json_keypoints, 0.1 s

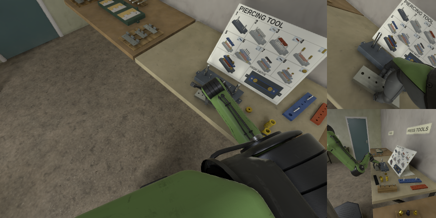R 440 -411 16, 0 0 -100, 52 -86 0, 42, tips 15 14 124, 23 71 125, 5 71 125, -10 41 57. Base. Camera 113 -25 658, 48 -19 -86, -37 -93 0
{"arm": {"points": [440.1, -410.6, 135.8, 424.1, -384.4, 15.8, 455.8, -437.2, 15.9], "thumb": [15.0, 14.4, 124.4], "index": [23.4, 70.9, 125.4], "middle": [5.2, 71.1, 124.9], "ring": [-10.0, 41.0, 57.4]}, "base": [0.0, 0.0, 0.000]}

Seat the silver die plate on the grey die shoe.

{"arm": {"points": [440.1, -410.7, 153.9, 428.1, -390.7, 33.9, 452.1, -430.7, 33.9], "thumb": [18.8, 55.0, 111.3], "index": [21.2, 48.8, 118.4], "middle": [5.0, 51.2, 116.9], "ring": [-10.0, 41.4, 56.5]}}
